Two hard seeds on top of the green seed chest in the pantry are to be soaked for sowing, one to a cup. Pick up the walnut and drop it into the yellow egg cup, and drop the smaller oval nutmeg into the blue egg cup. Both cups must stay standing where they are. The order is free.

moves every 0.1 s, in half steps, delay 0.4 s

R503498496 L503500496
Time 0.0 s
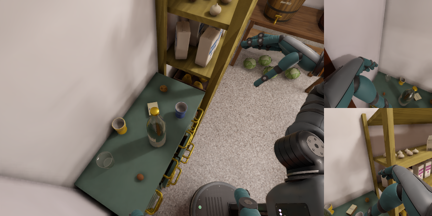C560 R561587336420559504480466592096t515488623i521606624m504606625r487607622l472604602e637622332 L508554250485576563598502521096t515512623i521394624m504394625r487393622l472396602e575550176

hold
Ri501500500r500489501l500498501
Ri502500500m501500500r500458494l502476507
Ri502500500m502500500r502437467l506446496
R500500498m502500500r503451448l507440468
Rl505463455
Rl501490465
Rl500500486
Ri500498501r500500495l500501494
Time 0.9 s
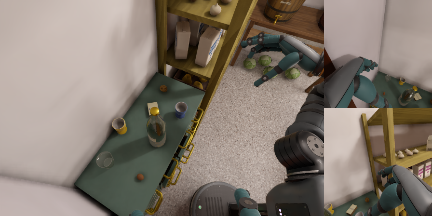C560 R561587336420559504480466592096t515488623i523605624m505606625r488561613l474575609e637622332 L508554250485576563598502521096t515512623i521394624m504394625r487393622l472396602e575550176

R496502499t500506501i500491501m500494500
R483510503t500511501i500486501m500488500
R460520507499504496500t500512501i501488500m500488500
R439528514495510491500t500513500i501490500m500488500
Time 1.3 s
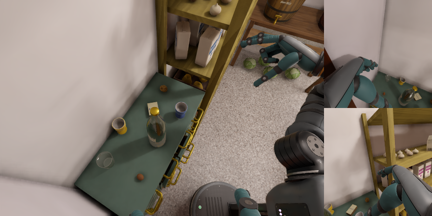C560 R561587336420559504480466592096t515488623i523606624m506606625r490540571l478538563e637622332 L508554250485576563598502521096t515512623i521394624m504394625r487393622l472396602e575550176

R428538520492516486500t500512500i500489500m500488500
R427548526492520485500t500513500i500489500m500488500
R432554529491520484500t500502500i500501500m500496500
R438558530491520484500t500512499i500496499m500495499r500500498l500500499
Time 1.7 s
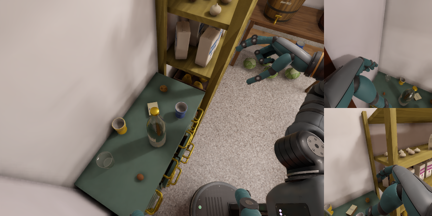C560 R556589337420560504480467592080t515498624i523592626m506596625r490540566l479539560e636621333 L508554250485576563598502521096t515512623i521394624m504394625r487393622l472396602e575550176

R442562533491520484500t500501500i500496500m500497500r500501500l501500500
R444564533492520485500t500504500i500495500m500495500e432478531
R447566536492520485500t501511499i499494500m500493499r500500499l500500499e424492530
R449568536491520484500t502526495i499488498m500488497r500500497l500500497
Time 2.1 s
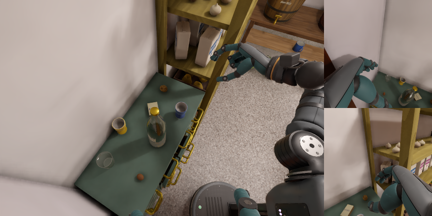C560 R540600343429570510489475596055t515511624i524581626m506582625r490540566l479539560e629609339 L508554250485576563598502521096t515512623i521394624m504394625r487393622l472396602e575550176

R449568536491520484500t500498500i500501500m500501500r500499500l500500501
R450568534492520485500r500500502l500500502
R450570534492520485500l500500502
R451572536492518485500
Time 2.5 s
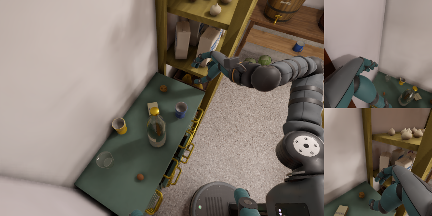C560 R528615351440579515501482598044t515518624i524577625m506577625r490541566l479539559e614604345 L508554250485576563598502521096t515512623i521394624m504394625r487393622l472396602e575550176

R458568533494516487500
R465560525495512491500
R475546516497506495500
R485530508
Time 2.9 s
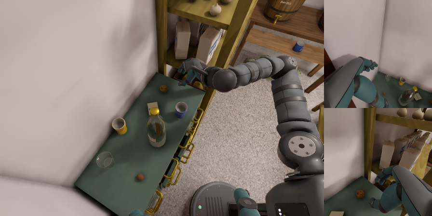C560 R517631360453587517514488598044t515518624i524577625m506577625r490540566l479539560e597608350 L508554250485576563598502521096t515512623i521394624m504394625r487393622l472396602e576550176

R493514503
hold
hold
hold
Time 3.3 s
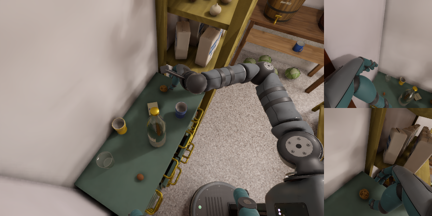C560 R509644366461591517522491597046t515516624i524577625m506578625r490540566l479539560e586615350 L508554250485576563598502521096t515512623i521394624m504394625r487393622l472396602e576550176

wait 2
R503496496
R505496495
hold
R502498498
hold
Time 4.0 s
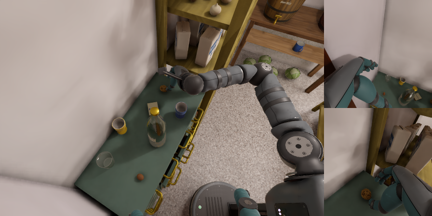C560 R507647367461591517522491597046t515516624i524577625m506578625r490540566l479539560e585616350 L508554250485576563598502521096t515512623i521394624m504394625r487393622l472396602e576550176

R500500498
R498510500
R494522501
R487534504500502500500
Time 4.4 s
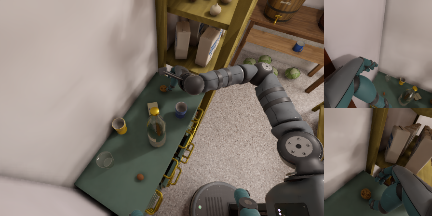C560 R508647366461591517522491597046t515516624i524577625m506578625r490540566l479539560e585615350 L508554250485576563598502521096t515512623i521394624m504394625r487393622l472396602e576550176

R483542507
R483542505
R487534504
R491526503
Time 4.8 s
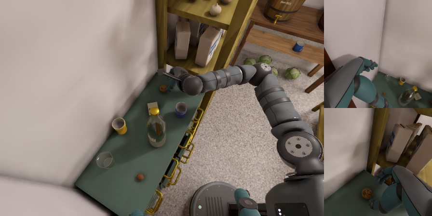C560 R506649367461591517522491597046t515516624i524577625m506578625r490540566l479539560e585616350 L508554250485576563598502521096t515512623i521394624m504394625r487393622l472396602e576550176

R493520503
R496514501
R498508500
hold
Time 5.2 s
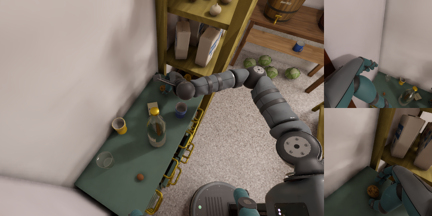C560 R502658369462591517523491597046t515516624i524577625m506578625r490540566l479539560e581619349 L508554250485576563598502521096t515512623i521394624m504394625r487393622l472396602e576550176

R500506498 L500500500
hold
Rt499499501
Rt500503501i500497500m500497501
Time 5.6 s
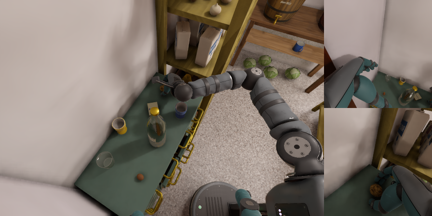C560 R501661369461590517523491597046t515516624i524577625m506578625r490540566l479539560e580621349 L508554250485576563598502521096t515512623i521394624m504394625r487393622l472396602e576550176

R501498496t500509500i500491500m500492500
R501494496t500512500i500488500m500488500
R500492498t500512500i500488500m500488500
Rt500503500i500498500m500499500r500500499l500500499
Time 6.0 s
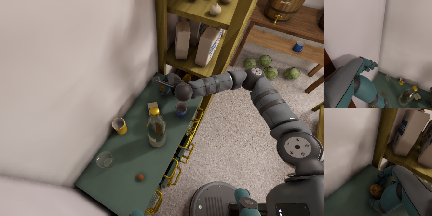C560 R501661369461590517523492597046t515517624i524577625m506578625r490540566l479539560e580621349 L508554250485576563598502521096t515512623i521394624m504394625r487393622l472396602e575550177

Rt500502499i500501499m500500499r500500497l500500498
Rl500500497
Rt500505499i500496499m500495499r500500497
Ri500496500r500501498l500501498
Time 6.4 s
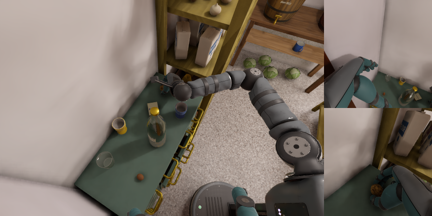C560 R501661369462591517523492597027t515526625i524567626m506568625r490540566l479539560e580621349 L507554250485576563598501521096t515512623i521394624m504394625r487393622l472396602e575550176

hold
hold
R503490496502496498500
R501480496504492499500
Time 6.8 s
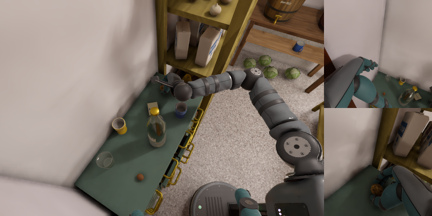C560 R501660369461591517523491597026t515527624i524567625m506569625r490540564l478539557e580621349 L508554250485576563598502521096t515512623i521394624m504394625r487393622l472396602e576550176

R501476496509486497500
R499476494513478496500
R497476491515472494500
R498476489517470493500
